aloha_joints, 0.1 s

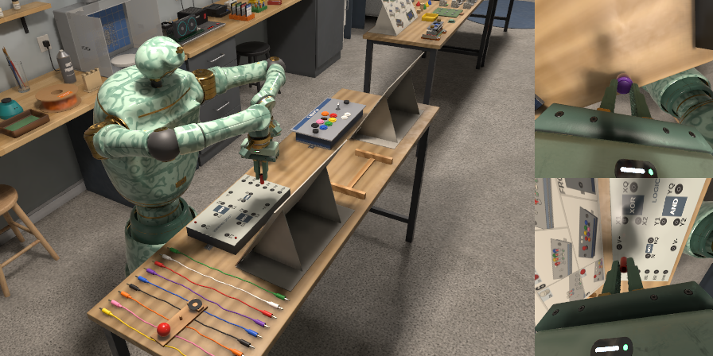R joints 121 10 -98 79 -107 106 -72, 545 -11 157, -1 1 -100, -96 -28 0, 13. L joints 103 66 -93 137 120 -106 70, 381 252 55, 0 -1 -100, -57 -82 1, 23. Torso joints 208. Base. Camera 1314 -1071 1035, -48 68 -56, 83 55 -5
[1.790, 1.158, -1.621, 2.400, 2.091, -1.843, 1.214, 0.21, 2.103, 0.176, -1.714, 1.383, -1.862, 1.855, -1.261, 0.11, 0.208, 0.000, 0.000, 0.000]

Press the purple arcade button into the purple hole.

[1.850, 1.266, -1.586, 2.361, 2.208, -1.911, 1.099, 0.00, 2.103, 0.174, -1.715, 1.381, -1.862, 1.855, -1.260, 0.00, 0.208, 0.000, 0.000, 0.000]
